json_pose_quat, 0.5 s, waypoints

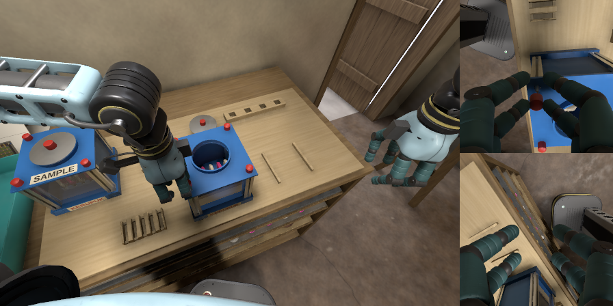R 378 -266 1104, 0 0 -100, -100 0 0, 36, tips 18 -26 131, 19 26 131, -19 26 131, -19 -26 131. L 309 140 1073, 2 -5 -100, 91 40 0, 13, tips 19 15 131, 19 -14 131, -19 -15 131, -19 15 131. Base. Head 7 54. Camera 126 9 1456, 58 7 -81, 13 -99 0
{"right": {"position": [0.378, -0.266, 1.104], "rotation": [0.001, 0.706, -0.708, -0.001], "gripper": 0.036, "thumb": [0.018, -0.026, 0.131], "index": [0.019, 0.026, 0.131], "middle": [-0.019, 0.026, 0.131], "ring": [-0.019, -0.026, 0.131]}, "left": {"position": [0.309, 0.140, 1.073], "rotation": [0.024, 0.546, 0.838, -0.015], "gripper": 0.013, "thumb": [0.019, 0.015, 0.131], "index": [0.019, -0.014, 0.131], "middle": [-0.019, -0.015, 0.131], "ring": [-0.019, 0.015, 0.131]}, "base": [0.000, 0.000, 0.000], "head": [0.126, 0.942]}

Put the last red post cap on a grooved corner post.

{"right": {"middle": [-0.019, 0.026, 0.130]}, "left": {"position": [0.311, 0.141, 1.052], "rotation": [0.021, 0.546, 0.838, -0.012], "index": [0.019, -0.014, 0.132], "middle": [-0.019, -0.008, 0.128], "ring": [-0.019, 0.007, 0.128]}}
